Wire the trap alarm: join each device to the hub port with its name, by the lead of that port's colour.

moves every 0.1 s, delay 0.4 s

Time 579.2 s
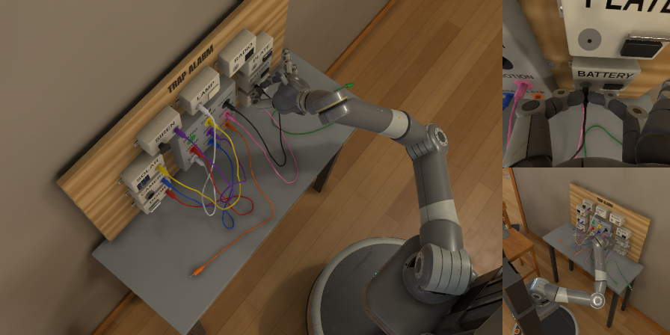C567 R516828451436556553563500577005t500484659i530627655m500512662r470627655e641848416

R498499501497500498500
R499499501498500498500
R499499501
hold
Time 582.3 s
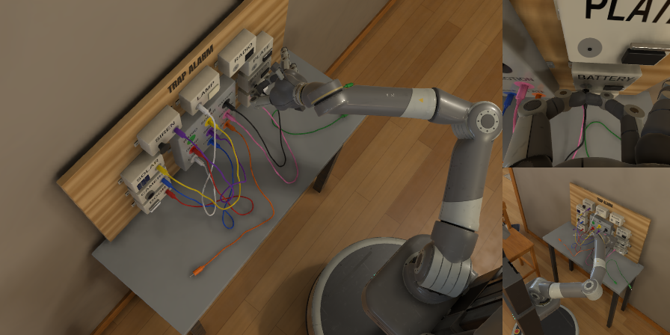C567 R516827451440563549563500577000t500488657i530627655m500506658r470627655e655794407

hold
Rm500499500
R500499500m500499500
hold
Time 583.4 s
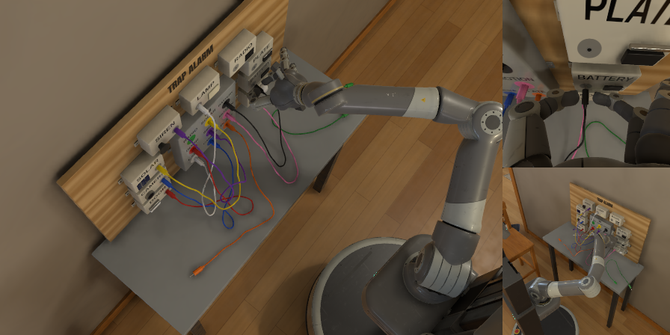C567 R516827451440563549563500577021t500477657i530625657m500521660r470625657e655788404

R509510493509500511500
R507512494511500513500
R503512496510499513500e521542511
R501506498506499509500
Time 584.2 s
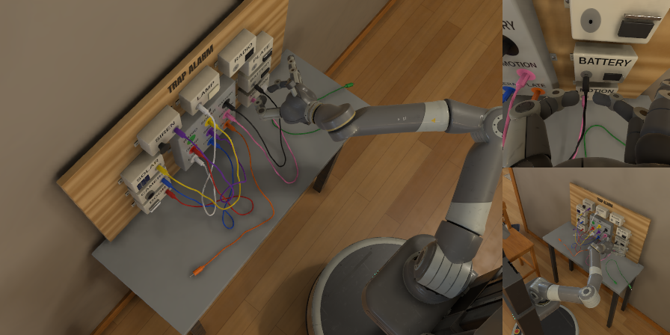C567 R520832448430542557563499578021t500477657i530625657m500521660r470625657e668799405

hold
R499500500t500504500m500496500
Rm500495500
Rt500504500m500495500
Rt500503500m500495500
Rt500503500m500495500
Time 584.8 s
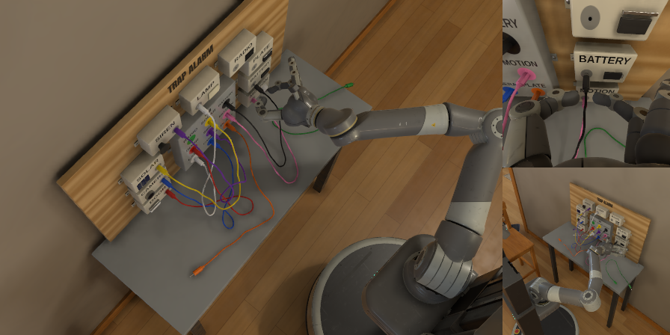C567 R520832448429539558563500578021t500477657i530625657m500521660r470625657e669802406

Rt500503500m500495500
Rt500504500m500495500
Rt500504500m500495500
R499500501t500504500m500495500
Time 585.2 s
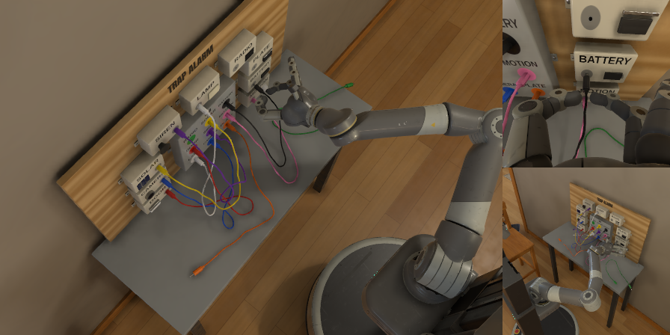C567 R520832448429539558563500578011t500481657i530625657m500515660r470625657e668802406

R497500502t500504500m500495500
R497499502t500504500m500499500
R499498501t500505500
R500498501t500501499i500499501m500497498r500498501
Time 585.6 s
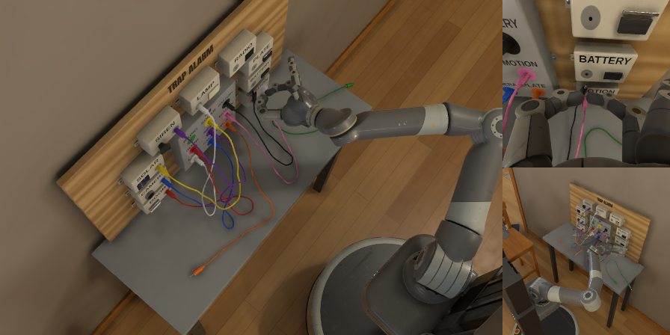C567 R520832448429539558563500578001t500485658i530625657m500509660r470625657e668802406

R499498501t500501498i500496503r500495504
R498499501i500495504r500493506
R498499501i500495504m500496498r500494505
R498499502i500493506r500492506
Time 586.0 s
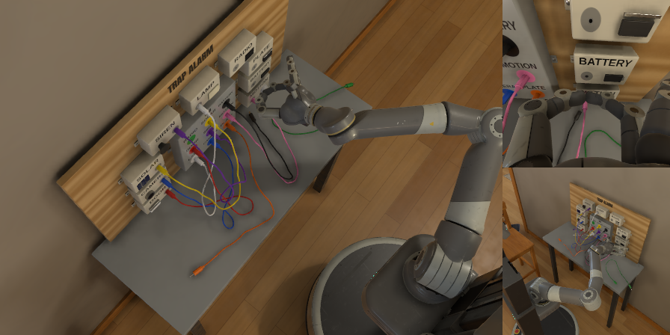C567 R519832448429539558563500578000t500488659i530625657m500508661r470625657e667802406

Ri500493506
Ri500496503r500495503
Ri500501499r500497502
hold
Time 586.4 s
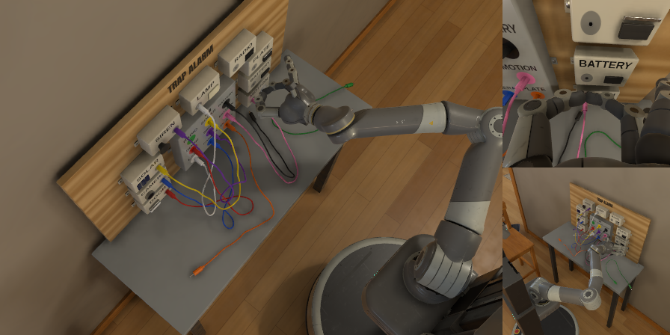C567 R519831449429539558563500578000t500487658i530620661m500507660r470618662e667801406

Rt500501499m500497498
hold
hold
R507499494t500500499i500505496m500499499r500501500
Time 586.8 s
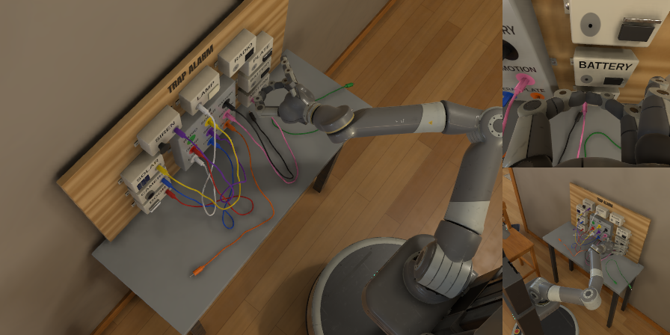C567 R518831449429539558563500578000t500487658i530612667m500507660r470611667e666801407

R516498487t500497500m500504500r500506496e517497492
R524498479499501498500t500494500i500505496m500510500r500511491e521491487
R527501475496501495500t500494500i500512490m500511500r500512490e520479481
R526506474492503488500e510458475
R523510474488504482500i500508493m500503500r500504497e495445472
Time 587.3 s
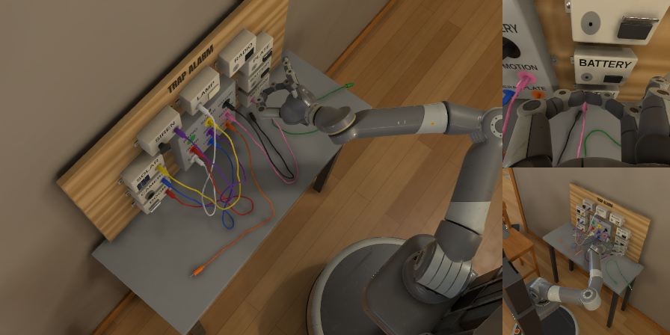C567 R520831448429539558563500578000t500486657i530614666m500507660r470612667e668801406

R515517475485506479500e478445476
R508523477483508478500e463452483
R500529479482508479500
R495533480483508482500
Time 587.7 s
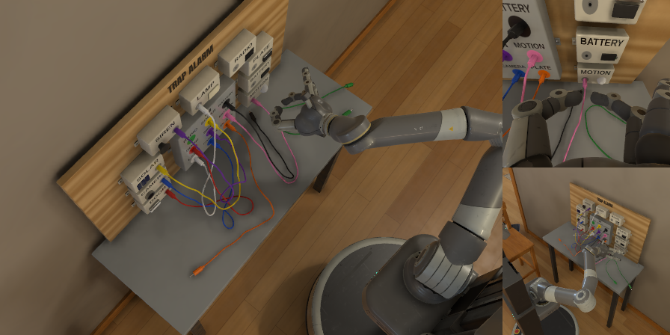C567 R532832437436552557566499576014t500481657i530624658m500518660r470624657e675792398

R492534482486507486500
R490533484490505490500e462498509
R491528487493504494500e472504509
R493521491496503497500e481504506
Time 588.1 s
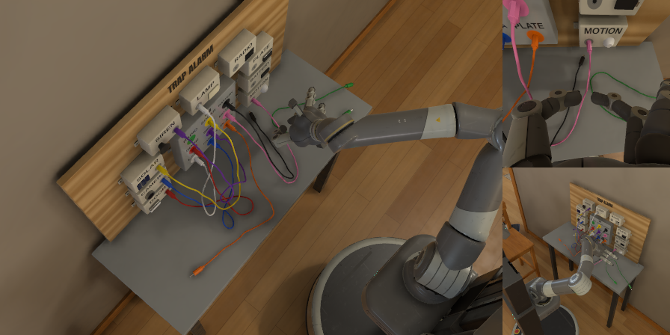C567 R536844427462580546573496569014t500480657i530625657m500518660r470625657e662772391

R496512495
R499504498
hold
hold
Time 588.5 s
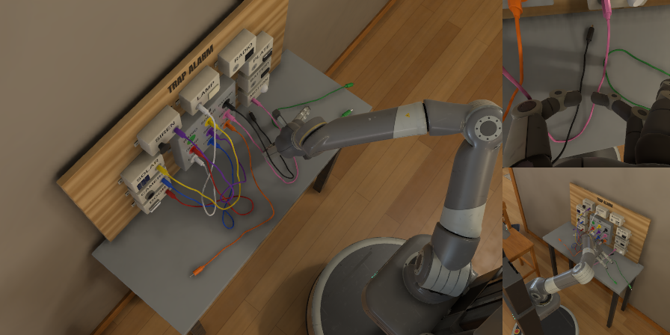C567 R532858420476590536577495563014t500480657i530625657m500518660r470625657e645770393

hold
R498505502
R495511504499500499500
R493516506
R494517506
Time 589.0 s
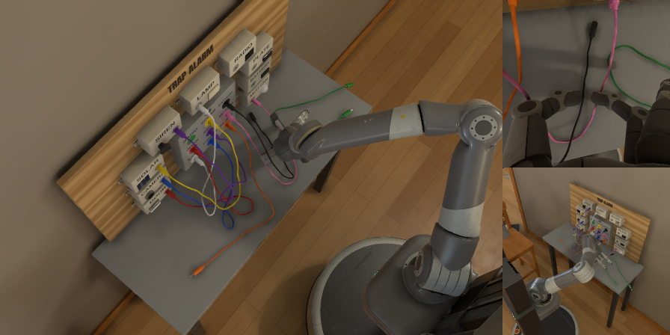C567 R532860420477590536578495563014t500480657i530625657m500518660r470625657e643770394

R496515505
R497510503
R499505501
hold
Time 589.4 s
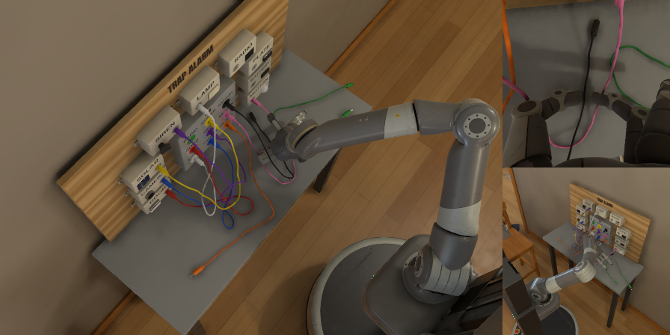C567 R530864421477591535577495563014t500480657i530625657m500518660r470625657e640773396

hold
Rr500498502
Rt500505500m500496500
Rm500495500r500498501
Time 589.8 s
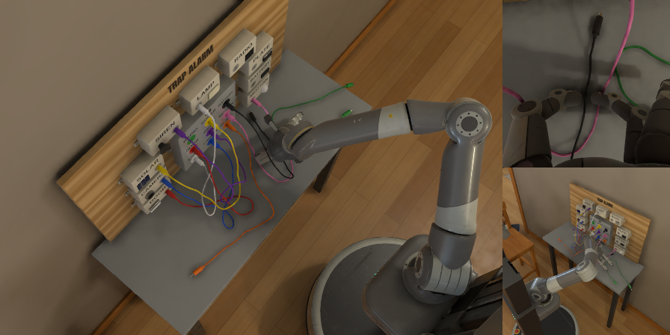C567 R528869422478591536578494563014t500480657i530625657m500518660r470626656e638775398

Rm500495500
Rt500504500m500495500
Rm500495500
Rt500503500m500495500
Rt500504500m500495500
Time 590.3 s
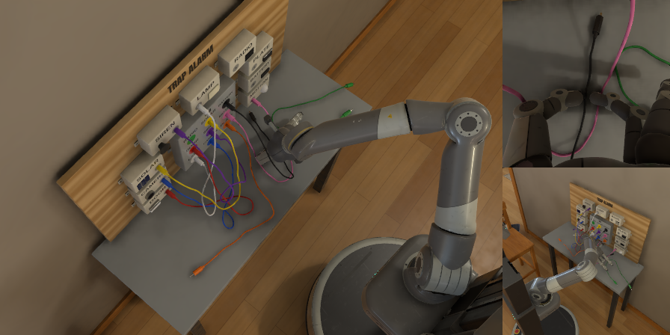C567 R529869422478591536577494563009t500483657i530625657m500515660r470626656e637775398

Rm500495500
Rt500504500m500495500
Rt500505500m500495499
Rt500501499m500497498
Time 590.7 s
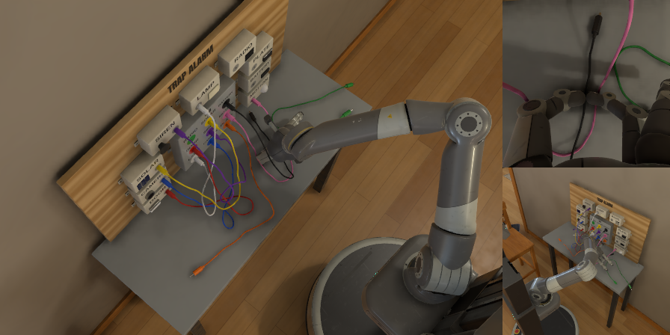C567 R529869423479591536578493563000t500487658i530625657m500509660r470624657e637774398

Rt500504497i500498502m500492495r500499501
Rt500507495i500494505m500486492r500495504
Rt500510494i500493506m500484490r500491507
Ri500492506r500489509
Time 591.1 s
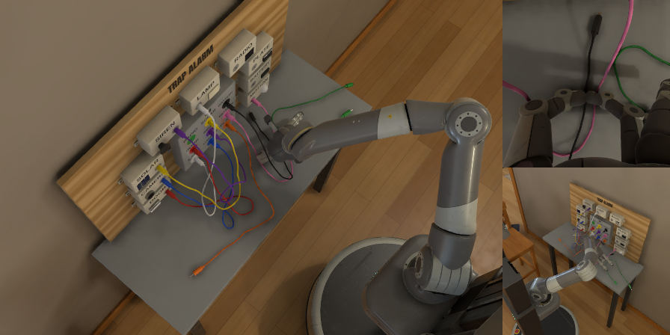C567 R529869423479591536578493563000t500488659i530625657m500508662r470624658e637774398

Ri500492506r500488509
Ri500492506r500489509
Ri500492505r500489508
Ri500492505r500490508
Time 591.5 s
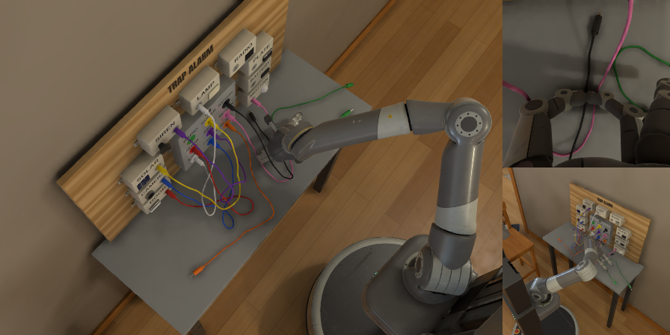C567 R529868423479591536578493563000t500488659i530620661m500507662r470622659e637774397

Ri500492505
Ri500492505
R499503499i500493504r500490507
R503498496i500496502e512503502
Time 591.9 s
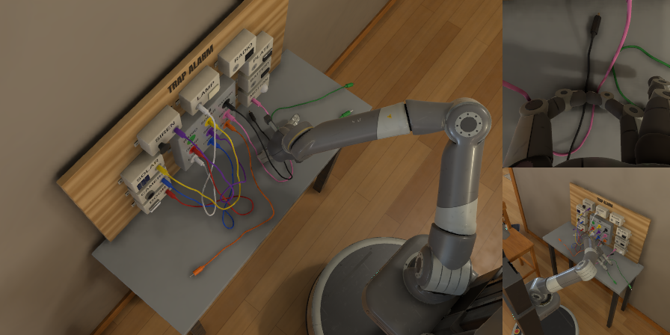C567 R529868423480591537577492563000t500489659i530610668m500507662r470618662e637774397

R507492491i500498501e517498498
R512486486500498504500i500498501e525493492
R516480483502496505500e532489487
R518475483504495506500e536488484
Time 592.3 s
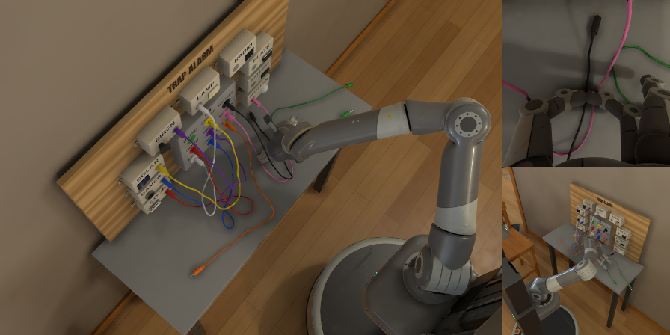C567 R529868423480591537577492563000t500489659i530601674m500507662r470618663e637774397

R517473485505495506500i500499500e536489482
R514471488505496506500e533491482
R513468491505497505500i500499500e531494484
R512467493505498505500i500498501
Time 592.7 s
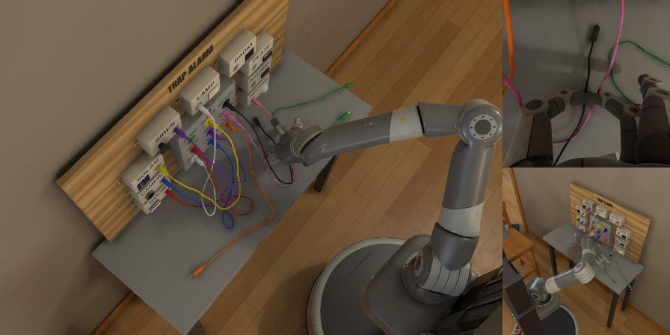C567 R534862418475589538575493566000t500489659i530598675m500507662r470603673e645770394

R512468495504498505500
R514469499504500504500
R518472504504503504500i500499500
R519478508504507503500
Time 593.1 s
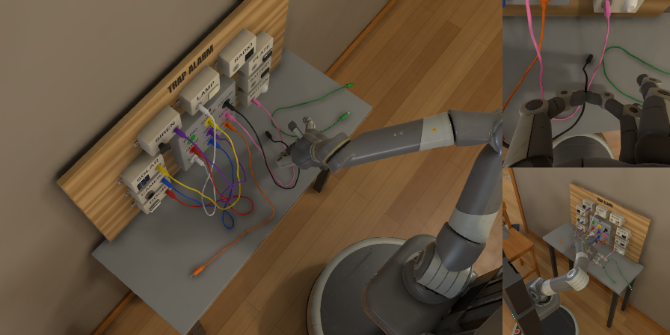C567 R540849412465583543572494570000t500489659i530597676m500507662r470602674e660766386

R519484512503509502500e513496485
R515489512502508502500
R512493510501507501500
R506497505501504500500
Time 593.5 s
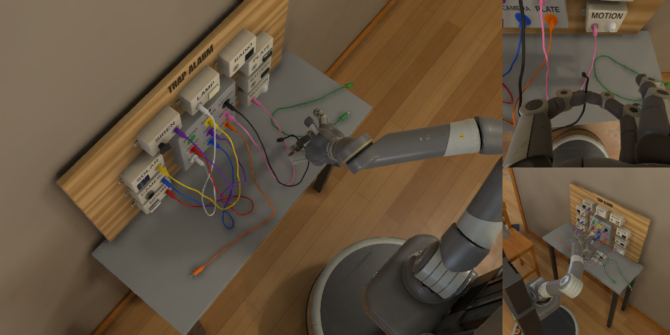C567 R547835412459577548572495569000t500489659i530595676m500507662r470602674e672765379

hold
hold
hold
hold
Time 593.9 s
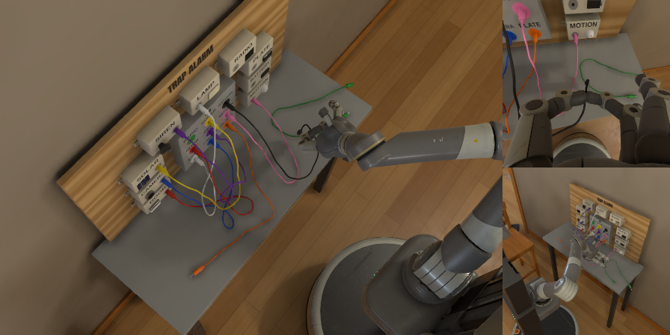C567 R554829417463575555580495560000t500489659i530594676m500507662r470602674e677764373

hold
hold
hold
hold
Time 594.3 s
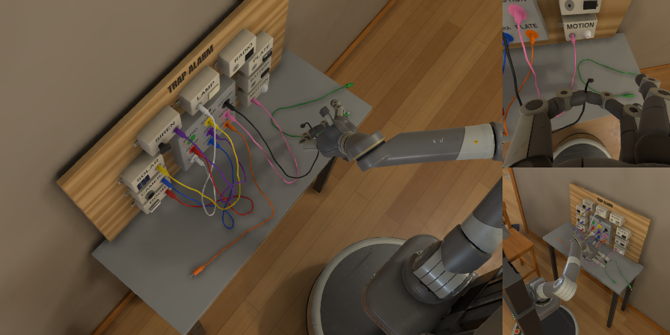C567 R554829417464574556581495559000t500489659i530594676m500507662r470602674e677763373

hold
hold
hold
hold
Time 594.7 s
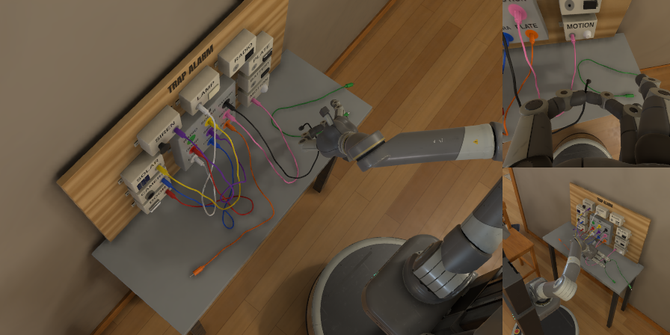C567 R554829417464574556581495559000t500489659i530594676m500507662r470602674e677763373

hold
hold
hold
hold
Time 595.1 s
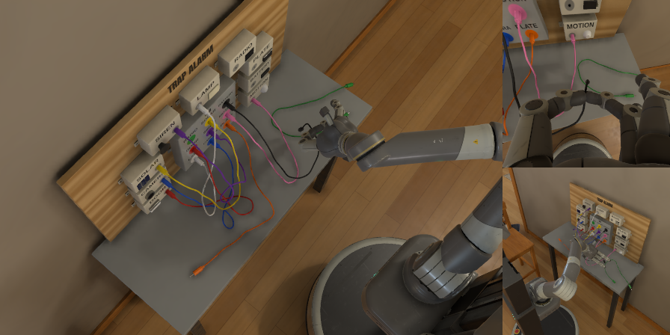C567 R554829417464574556581495559000t500489659i530594676m500507662r470602674e677763373

hold
R501500501
R501500505500501500500
R502500510500502500500
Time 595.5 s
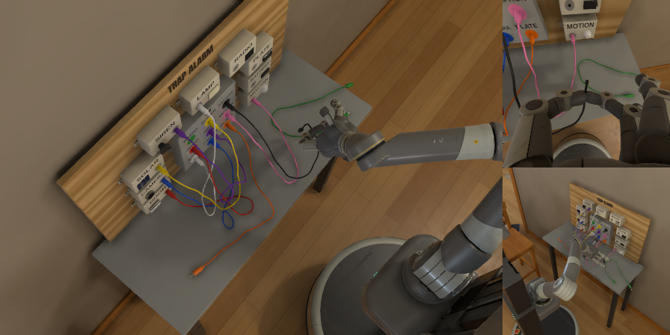C567 R554829417464574556581495559000t500489659i530594676m500507662r470602674e677763373

R502501514500503500500
R503502518500504500500
R502504521500505500500
R502505521501505500500
